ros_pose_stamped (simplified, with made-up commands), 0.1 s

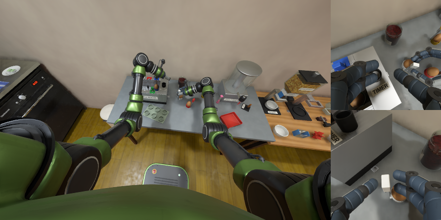R 724 -32 116, 47 56 -68, 76 -65 0, 23, tips 0 -21 145, 12 19 147, -12 20 147. L 732 87 247, 54 -32 -78, -52 -86 0, 23, tips 0 21 145, 12 -19 147, -12 -20 147. Base. Camera 104 9 808, 52 7 -85, 12 -99 0
right_pose: {position: {x: 0.7239, y: -0.0318, z: 0.1159}, orientation: {x: -0.833, y: -0.386, z: -0.360, w: 0.167}}
right_gripper: {position: 0.0232}
right_thumb: {thumb_x: 0.0000, thumb_y: -0.0207, thumb_z: 0.1453}
right_index: {index_x: 0.0115, index_y: 0.0195, index_z: 0.1466}
right_middle: {middle_x: -0.0115, middle_y: 0.0196, middle_z: 0.1467}
left_pose: {position: {x: 0.7317, y: 0.0865, z: 0.2467}, orientation: {x: 0.909, y: -0.252, z: 0.319, w: 0.088}}
left_gripper: {position: 0.0234}
left_thumb: {thumb_x: 0.0000, thumb_y: 0.0210, thumb_z: 0.1452}
left_index: {index_x: 0.0115, index_y: -0.0194, index_z: 0.1466}
left_middle: {middle_x: -0.0115, middle_y: -0.0197, middle_z: 0.1467}
base: {forward: 0.0000, left: 0.0000, turn_left: 0.000}

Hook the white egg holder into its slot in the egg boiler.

right_pose: {position: {x: 0.7236, y: -0.0335, z: 0.1158}, orientation: {x: -0.832, y: -0.387, z: -0.360, w: 0.168}}
right_gripper: {position: 0.0134}
right_thumb: {thumb_x: 0.0000, thumb_y: -0.0162, thumb_z: 0.1453}
right_index: {index_x: 0.0115, index_y: 0.0150, index_z: 0.1466}
right_middle: {middle_x: -0.0115, middle_y: 0.0152, middle_z: 0.1467}
left_pose: {position: {x: 0.7318, y: 0.0866, z: 0.2467}, orientation: {x: 0.909, y: -0.252, z: 0.319, w: 0.088}}
left_gripper: {position: 0.0235}
left_thumb: {thumb_x: 0.0000, thumb_y: 0.0212, thumb_z: 0.1453}
left_index: {index_x: 0.0115, index_y: -0.0197, index_z: 0.1468}
left_middle: {middle_x: -0.0115, middle_y: -0.0195, middle_z: 0.1469}
